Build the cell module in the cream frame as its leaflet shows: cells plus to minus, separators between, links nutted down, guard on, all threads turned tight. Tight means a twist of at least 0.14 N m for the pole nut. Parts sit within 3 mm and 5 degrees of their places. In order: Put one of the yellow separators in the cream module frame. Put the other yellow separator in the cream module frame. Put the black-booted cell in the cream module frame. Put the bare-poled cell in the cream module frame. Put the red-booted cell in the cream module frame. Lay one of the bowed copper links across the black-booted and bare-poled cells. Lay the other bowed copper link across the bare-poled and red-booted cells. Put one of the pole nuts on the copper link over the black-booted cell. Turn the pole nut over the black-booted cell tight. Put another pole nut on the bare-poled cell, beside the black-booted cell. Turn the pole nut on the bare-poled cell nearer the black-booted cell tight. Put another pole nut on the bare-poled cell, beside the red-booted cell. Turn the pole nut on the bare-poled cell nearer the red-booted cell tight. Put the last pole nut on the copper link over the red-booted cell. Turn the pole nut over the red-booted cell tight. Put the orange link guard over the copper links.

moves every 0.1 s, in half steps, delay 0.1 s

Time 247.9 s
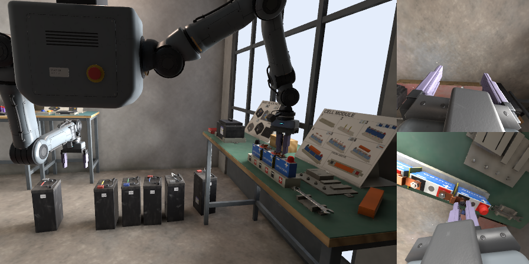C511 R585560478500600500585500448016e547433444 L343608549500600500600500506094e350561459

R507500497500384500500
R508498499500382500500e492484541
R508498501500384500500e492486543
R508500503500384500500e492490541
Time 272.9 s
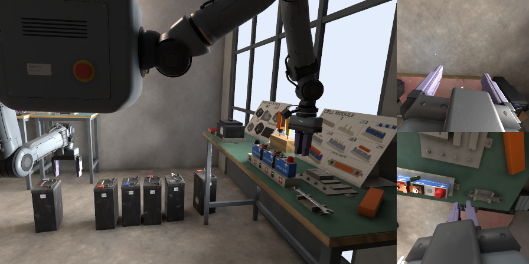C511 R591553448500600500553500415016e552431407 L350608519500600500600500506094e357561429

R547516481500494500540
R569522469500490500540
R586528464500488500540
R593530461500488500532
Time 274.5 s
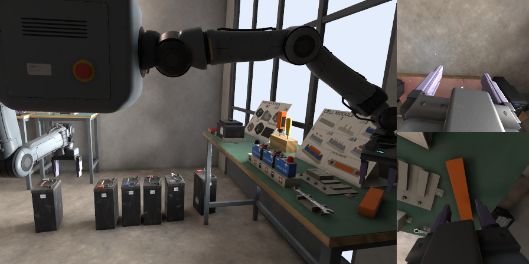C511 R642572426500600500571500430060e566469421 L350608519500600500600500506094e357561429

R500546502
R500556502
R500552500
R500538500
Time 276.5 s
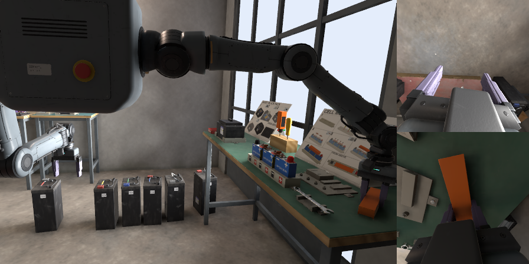C511 R642586427500600500572500430038e567480424 L350608519500600500600500506094e357561429

R500490502
R495468507500496500500
R483446520500492500500
R463444545498482500500
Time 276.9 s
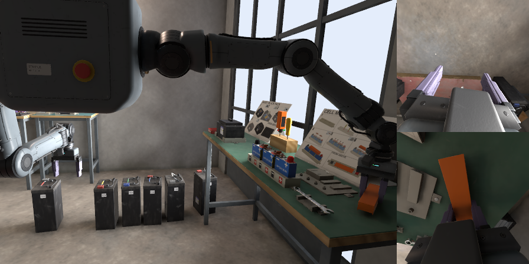C511 R640579429501600501574500433038e567472422 L350608519500600500600500506094e357561429

R444454569498474502500
R432462579500470502500
R432466579500470502500
R434466577500470502500
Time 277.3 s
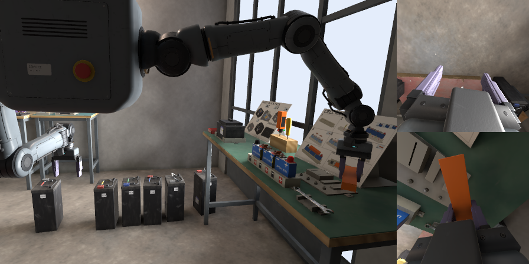C511 R626570445501600500587499450038e564457421 L350608519500600500600500506094e357561429

R436466578500470502500
R434466577500470502500
R434466579500470500500
R434466577500470500500
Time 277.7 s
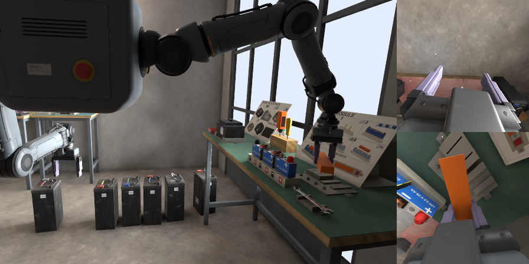C511 R612562463501600500596499472038e562449423 L350608519500600500600500506094e357561429

R436466578500470502500
R436466578500470502500
R436464578500470500500
R434464577500470500500
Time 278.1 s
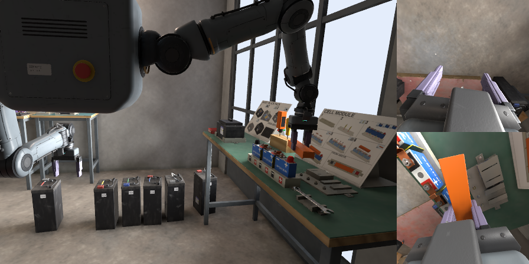C511 R598554480501600500600499495038e560444427 L350608519500600500600500506094e357561429

R437468576500472502500
R437484574500472502500
R442504568500474502500e498508542
R463524545500484500500
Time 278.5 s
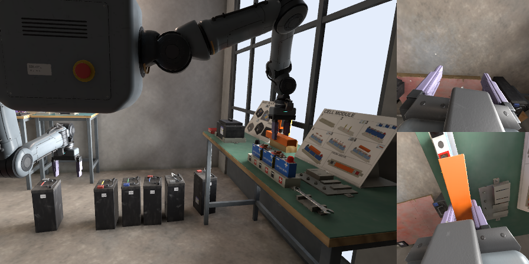C511 R584550496500600499599500517038e559444435 L350608519500600500600500506094e357561429

R485534518502492500500
R497524504
hold
hold
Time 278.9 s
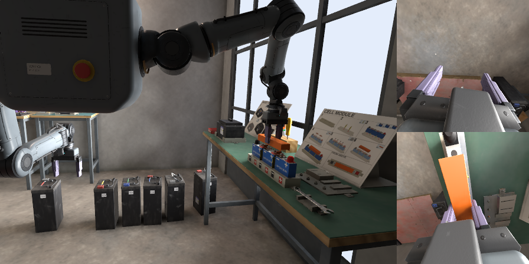C511 R582555499500600500598500520038e560448437 L350608518500600500600500506094e357561429

R500500500
R500502500
R500510500
R500520500
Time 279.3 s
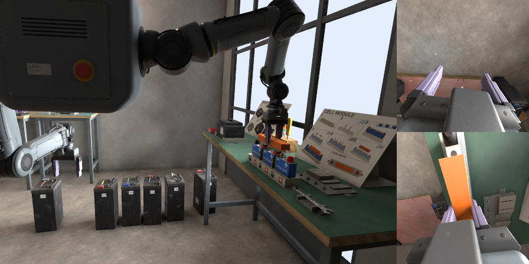C511 R582556499500600500598500520038e560448437 L350608519500600500600500506094e357561429

R500532500
R500536500
R500526500
R500514500
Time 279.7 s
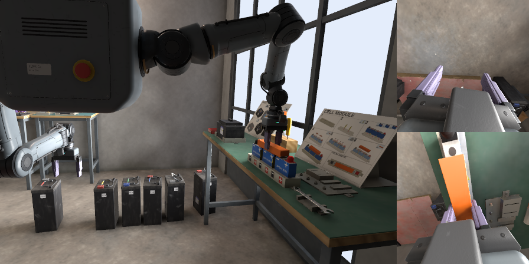C511 R582563499500600500598500520038e562453438 L350608519500600500600500506094e357561429

R500510502
R500510500
hold
hold
R498506500500500500518
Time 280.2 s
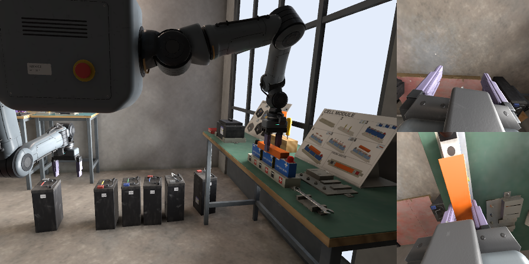C511 R582564499500600500598500520038e562454439 L350608519500600500600500506094e357561429

hold
hold
hold
hold
R502498500
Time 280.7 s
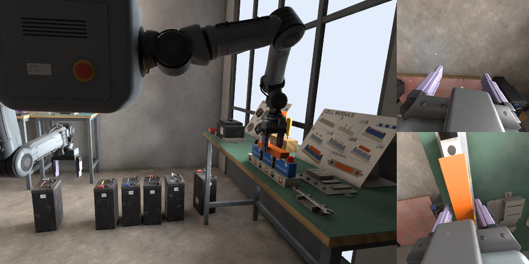C511 R582565499500600500598500520056e562454439 L350608519500600500600500506094e357561429

hold
hold
R498480500
R492456497500500500538
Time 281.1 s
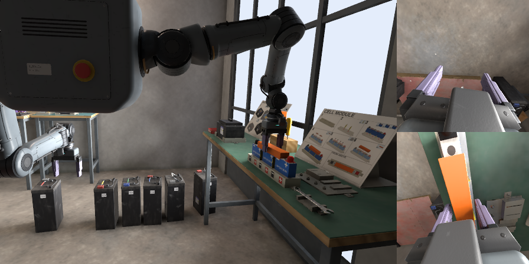C511 R582563499500600500598500520056e562453438 L350608519500600500600500506094e357561429

R479436495
R465424493
R457422492e477440477
R457428490
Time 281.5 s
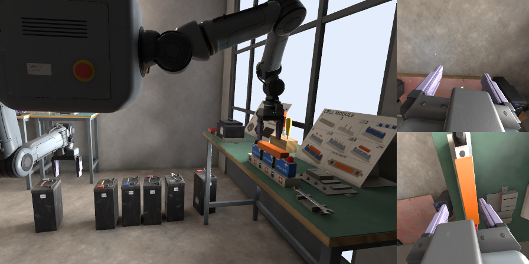C511 R575547498500600501598499520089e558441433 L350608519500600500600500506094e357561429

R467450491
R479474495
R490490499
hold
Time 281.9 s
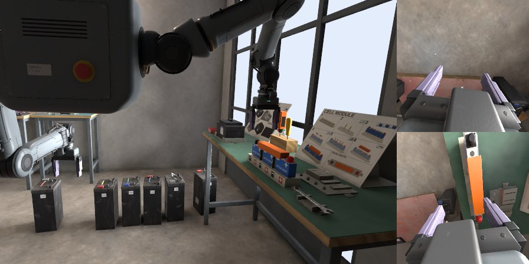C511 R569540496500600500598500520094e556436430 L350608519500600500600500506094e357561429

hold
hold
hold
hold
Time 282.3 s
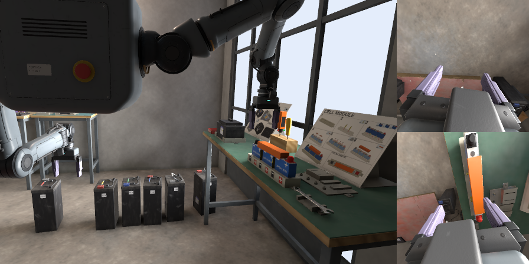C511 R570540496500600500598500520094e556436430 L350608519500600500600500506094e357561429

hold
hold
hold
hold
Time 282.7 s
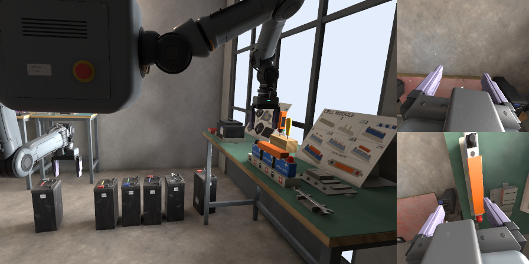C511 R570540496500600500598500520094e556436430 L350608519500600500600500506094e357561429

done
